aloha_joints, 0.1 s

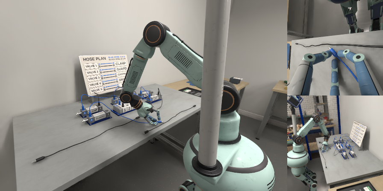R joints -22 40 113 -29 65 -11, 297 21 867, -40 -60 -69, 38 58 -72, 19, tips 0 -19 146, 15 7 146, -15 7 146. Torso joints 279. Base. Camera -211 590 1321, 70 -62 -36, -66 -75 3
[-0.381, 0.695, 1.966, -0.513, 1.132, -0.185, 0.13, 0.000, -0.019, 0.146, 0.015, 0.007, 0.146, -0.015, 0.007, 0.146, 0.279, 0.000, 0.000, 0.000]

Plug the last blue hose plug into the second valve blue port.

[-0.378, 0.707, 1.971, -0.520, 1.112, -0.177, 0.15, 0.000, -0.019, 0.146, 0.016, 0.009, 0.147, -0.017, 0.009, 0.147, 0.278, 0.000, 0.000, 0.000]
